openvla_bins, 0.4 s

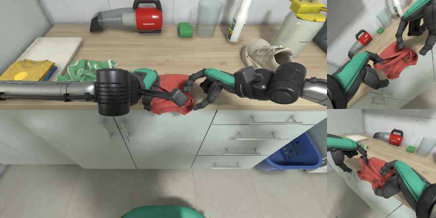R 86 -35 463, -55 53 65, -29 -85 44, 50, tips 15 14 124, 24 79 125, 7 79 126, -10 40 66, -21 39 59. L -35 -35 463, 6 43 90, -16 89 -42, 52, tips 14 -13 125, 24 -80 125, 6 -80 126, -10 -40 66, -22 -39 60. Base. Head 0 46. Camera 1291, 0 -60 -80

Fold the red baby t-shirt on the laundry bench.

130 126 134 140 117 131 168 128 125 128 128 131 128 128 132 128 128 128 128 128 128 128 128 126 133 149 105 138 172 128 131 128 128 125 128 128 124 128 128 128 128 128 128 128 128 128 128 128 128
